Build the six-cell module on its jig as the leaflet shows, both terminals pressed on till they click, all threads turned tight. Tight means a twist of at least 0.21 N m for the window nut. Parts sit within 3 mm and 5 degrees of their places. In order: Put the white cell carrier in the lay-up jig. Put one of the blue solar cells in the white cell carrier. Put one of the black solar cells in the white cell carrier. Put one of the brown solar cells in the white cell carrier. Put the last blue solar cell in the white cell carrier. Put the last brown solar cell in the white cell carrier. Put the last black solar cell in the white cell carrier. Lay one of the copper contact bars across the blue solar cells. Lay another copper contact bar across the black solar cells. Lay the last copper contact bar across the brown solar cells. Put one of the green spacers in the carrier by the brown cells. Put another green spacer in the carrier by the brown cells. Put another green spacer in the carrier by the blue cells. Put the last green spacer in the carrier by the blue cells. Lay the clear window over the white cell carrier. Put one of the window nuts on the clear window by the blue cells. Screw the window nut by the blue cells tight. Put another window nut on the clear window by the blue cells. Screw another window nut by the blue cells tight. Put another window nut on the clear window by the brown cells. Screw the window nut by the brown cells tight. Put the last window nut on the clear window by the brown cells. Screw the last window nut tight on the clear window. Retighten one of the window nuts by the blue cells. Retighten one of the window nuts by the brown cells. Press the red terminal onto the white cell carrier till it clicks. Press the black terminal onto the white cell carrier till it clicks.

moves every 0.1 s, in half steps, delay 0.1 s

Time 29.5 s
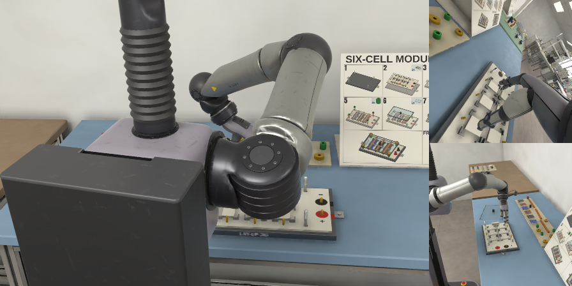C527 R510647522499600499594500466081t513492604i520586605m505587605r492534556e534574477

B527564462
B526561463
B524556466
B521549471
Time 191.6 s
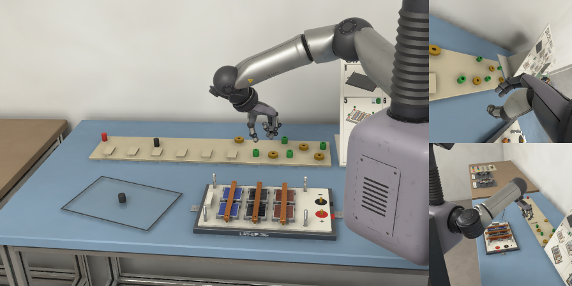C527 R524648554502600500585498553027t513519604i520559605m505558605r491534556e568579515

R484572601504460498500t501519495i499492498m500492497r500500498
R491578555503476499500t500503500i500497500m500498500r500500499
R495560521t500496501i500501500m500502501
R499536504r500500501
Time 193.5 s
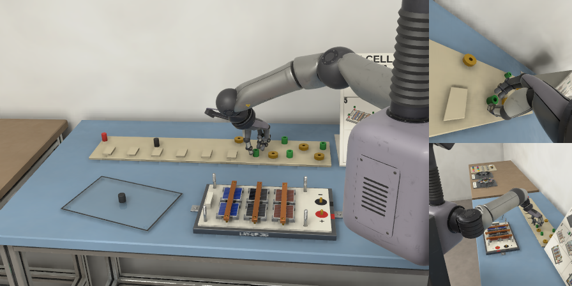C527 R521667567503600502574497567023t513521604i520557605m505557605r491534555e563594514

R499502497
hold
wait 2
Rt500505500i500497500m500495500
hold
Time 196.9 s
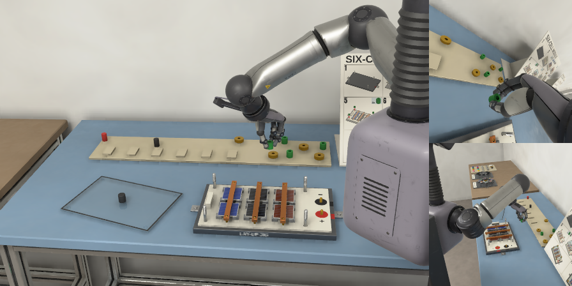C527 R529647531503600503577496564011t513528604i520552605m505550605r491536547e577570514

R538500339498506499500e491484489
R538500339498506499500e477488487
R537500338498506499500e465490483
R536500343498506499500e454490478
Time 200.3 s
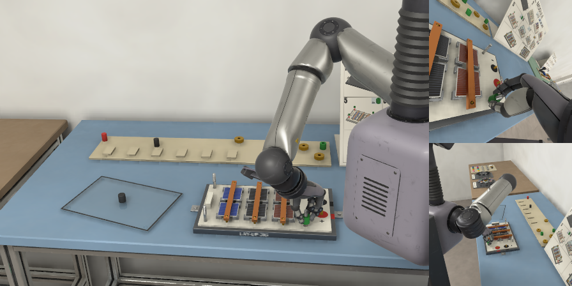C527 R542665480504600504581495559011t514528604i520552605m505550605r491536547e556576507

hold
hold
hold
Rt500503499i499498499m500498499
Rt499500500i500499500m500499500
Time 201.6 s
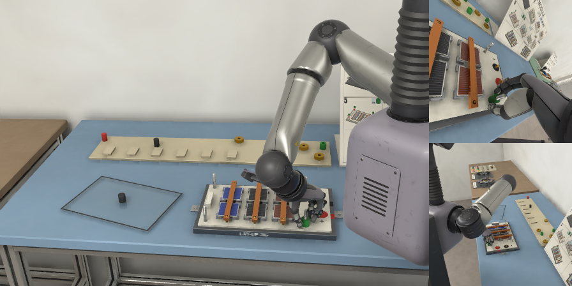C527 R542665480503600504581495559022t513522604i520557605m505557605r491535550e556576507

Rm500501500r500499504
Rr500499504
hold
hold
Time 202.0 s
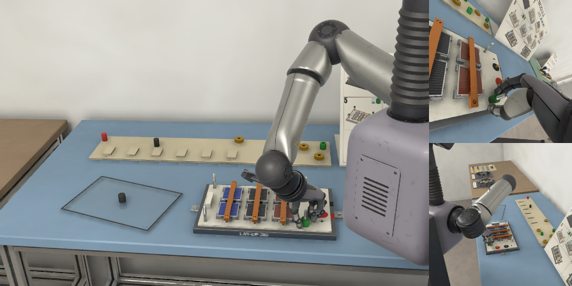C527 R542665479503600504581495559024t513521604i520558605m505558605r491533555e556576507

R500472500
R501444503
R501406520
R500390546
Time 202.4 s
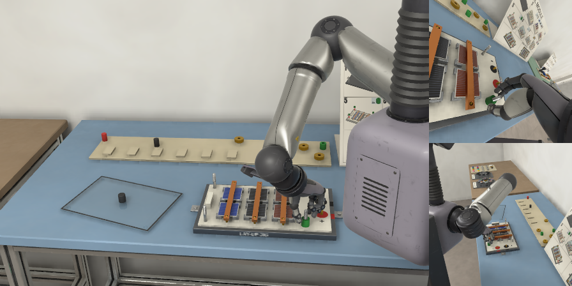C527 R542659480503600504581495559024t513521604i520558605m505558605r491533556e559572507

R501408593500498500500
R502444638500496500500
R502476669e610500542
R503492685500494500500
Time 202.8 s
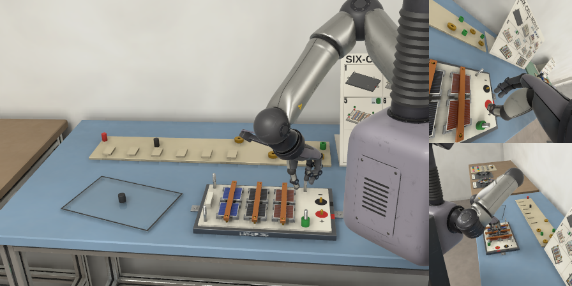C527 R542648498503600504580496560024t513521604i520558605m505558605r491533556e575565512

R506498689
R504500690500494500500
R504500690
R504500690501494498500
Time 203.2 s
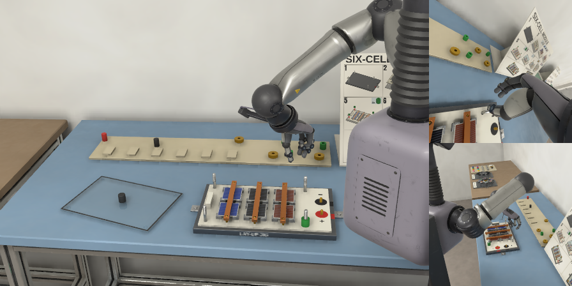C527 R542647527503600502578497562024t513521604i520558605m505558605r491533556e587568516

R504498690501494498500
R503498692
R503498692502494501500
R504504688502494501500
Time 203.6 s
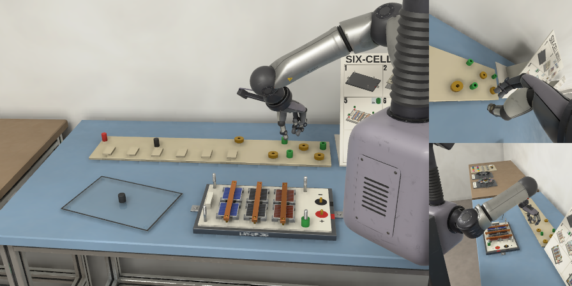C527 R543647557503600501577497564024t513521604i520558605m505558605r491533556e588573518

R503526672502494501500
R502552648503494499500
R501572600
R498578555
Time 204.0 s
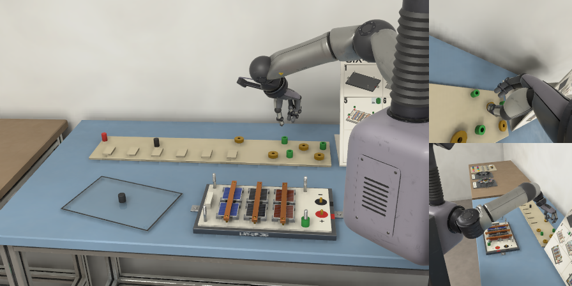C527 R544653581503600501575497566024t513521604i520558605m505558605r491533556e580584520

R498560520
R498536503
hold
hold
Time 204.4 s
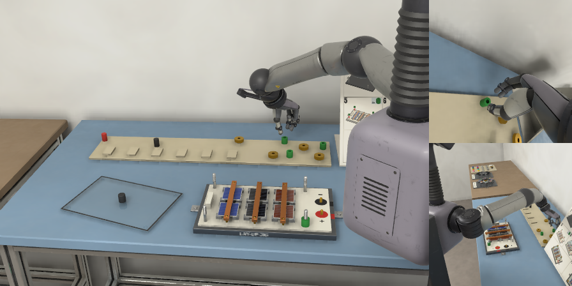C527 R544661584503600502575496566024t513521604i520558605m505558605r491533556e577589520

hold
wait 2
R498508496
R497518498
R497528498
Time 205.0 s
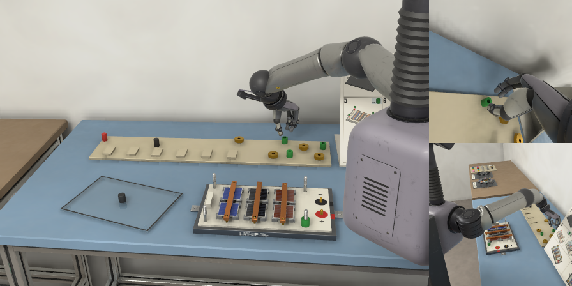C527 R543662584503600502575496566024t513521604i520558605m505558605r491533556e577590520

R498532499
R499530497
R499522497
hold
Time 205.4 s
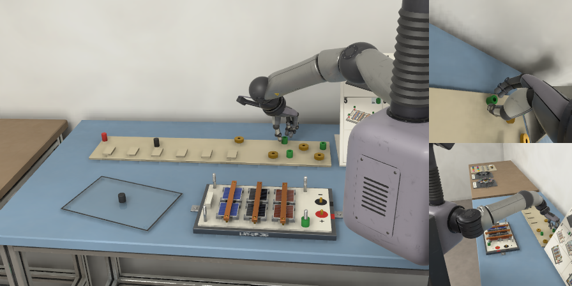C527 R543667584503600502575496566024t513521604i520558605m505558605r491533556e575593520

hold
hold
hold
Rt499503500i500497500m500496500
Rt499504500m500495500
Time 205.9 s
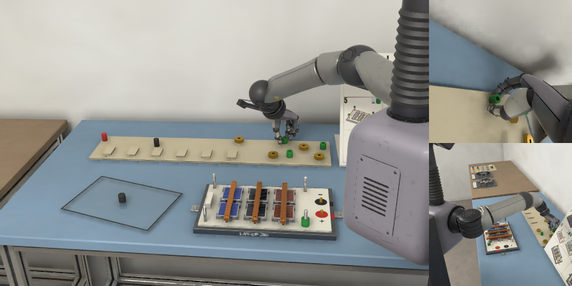C527 R543668584503600502575496566023t513522604i520557605m505557605r491533556e575594520

Ri500497500
Rt500503500i500497500m500495500
Rt500503500i500497500m500495500
Rt500503500i500496500m500495500
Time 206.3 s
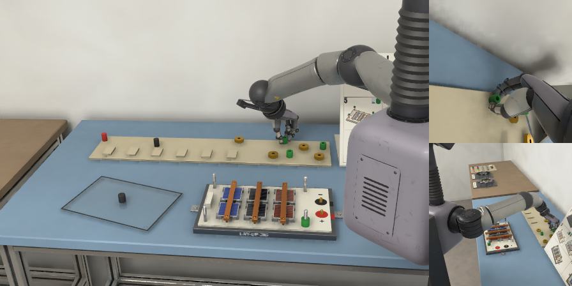C527 R543668584503600502575496566014t512526604i520553605m505551605r491533556e575594520

Rt500499500i500496500m500495500
Rt500501500i499500500m500499499
Rt501506498i499500499m500498498r500501499
Rt501511497i499499499m500498498r500500497
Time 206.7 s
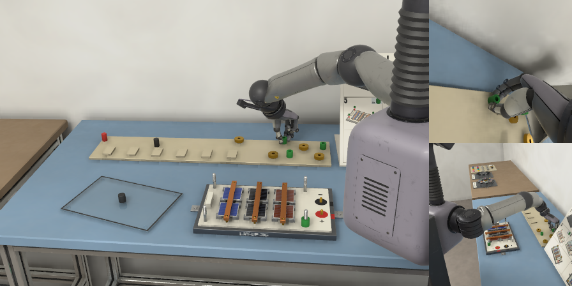C527 R543668584503600502575496566013t512525604i520552605m506549605r491534555e575594520

Rt501509498
Ri500497499m499496498r500500498
Rt500506498i500496499r500500498
Rr500500498
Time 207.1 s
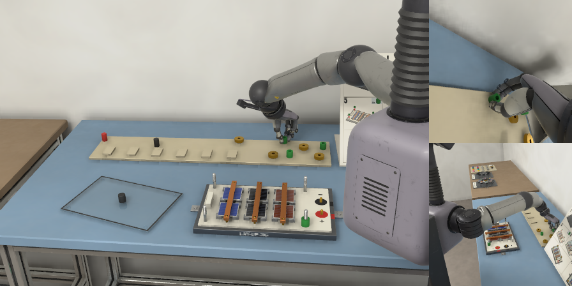C527 R543668584503600502575496566011t513528604i520552605m505549605r491534552e575594520

Rt500505498i499497499m500497499r500500498
Rt500504499i499498500m500498500r500500498
Rr500501498
R501494498
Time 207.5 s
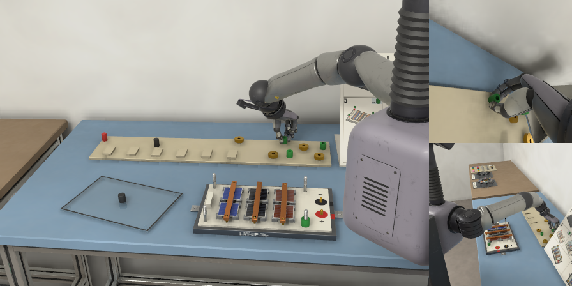C527 R543668584503600502575496566011t513527604i520553605m505549605r491534550e575594520

R501476498r500501499
R499450497
R500412486
R501388467500498500500
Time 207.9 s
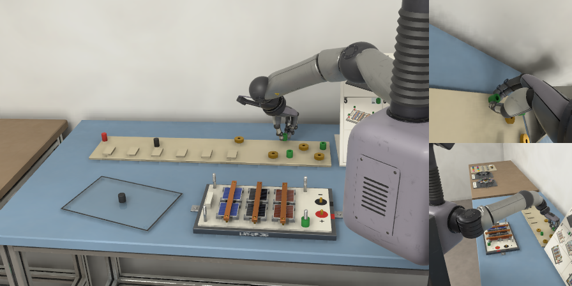C527 R543663584503600502575496566011t513527604i520553605m505549605r491535549e577590520

R504394427500494500500
R508418386500492500500
R509452353500490500500t499505499i500497499m500497499
R509476336500490500500t499506499r500501499
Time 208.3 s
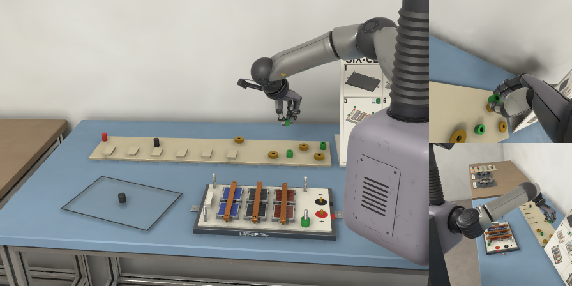C527 R544649571503600503572496569011t512527604i520552605m505549605r491535549e587576519

R510490327498488499500t500507498m500497498e556460490
R510496324498488499500t500508498i499496499m500496498r500501499
R510498324498488499500
R511500325498490499500
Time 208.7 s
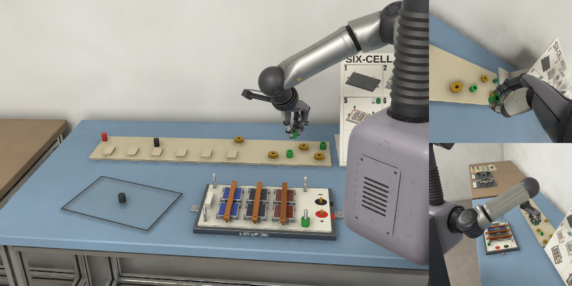C527 R545647544502600503568496573011t512527604i520552605m505549605r491536548e594570517

R511500330498490499500
R510504342498490499500
R508518376498492499500
R506532414
